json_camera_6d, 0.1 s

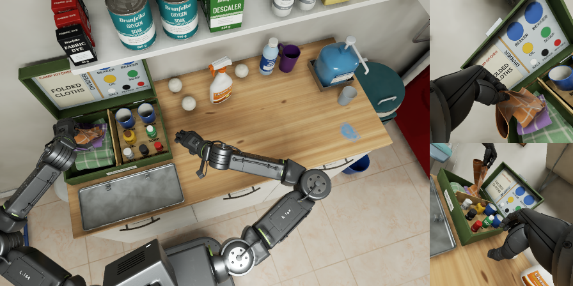R -110 13 1075, -28 14 95, -73 -67 -12, 53, tips 13 7 105, 18 72 105, 3 72 105, -10 73 102, -23 72 93. L -486 -49 1033, -11 5 99, 29 96 -1, 0, tips 14 -33 105, 19 -43 106, 7 -41 107, -11 -38 102, -23 -39 92. Base. Camera 2077, 1 -37 -93
{"right": {"position": [-0.110, 0.013, 1.075], "rotation": [-0.618, 0.730, -0.292, -0.734, -0.669, -0.120], "gripper": 0.053, "thumb": [0.013, 0.007, 0.105], "index": [0.018, 0.072, 0.105], "middle": [0.003, 0.072, 0.105], "ring": [-0.010, 0.073, 0.102], "little": [-0.023, 0.072, 0.093]}, "left": {"position": [-0.486, -0.049, 1.033], "rotation": [0.951, -0.285, 0.121, 0.288, 0.957, -0.013], "gripper": 0.000, "thumb": [0.014, -0.033, 0.105], "index": [0.019, -0.043, 0.106], "middle": [0.007, -0.041, 0.107], "ring": [-0.011, -0.038, 0.102], "little": [-0.023, -0.039, 0.092]}, "base": [0.000, 0.000, 0.000]}

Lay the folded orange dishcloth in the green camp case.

{"right": {"position": [-0.110, 0.013, 1.076], "rotation": [-0.618, 0.730, -0.292, -0.734, -0.669, -0.119], "gripper": 0.053, "thumb": [0.012, 0.007, 0.105], "index": [0.018, 0.072, 0.105], "middle": [0.003, 0.071, 0.105], "ring": [-0.010, 0.073, 0.102], "little": [-0.023, 0.075, 0.091]}, "left": {"position": [-0.482, -0.028, 1.041], "rotation": [0.951, -0.284, 0.122, 0.284, 0.959, 0.013], "gripper": 0.000, "thumb": [0.015, -0.061, 0.092], "index": [0.016, -0.026, 0.099], "middle": [0.004, -0.031, 0.101], "ring": [-0.011, -0.038, 0.102], "little": [-0.023, -0.039, 0.092]}, "base": [0.000, 0.000, 0.000]}
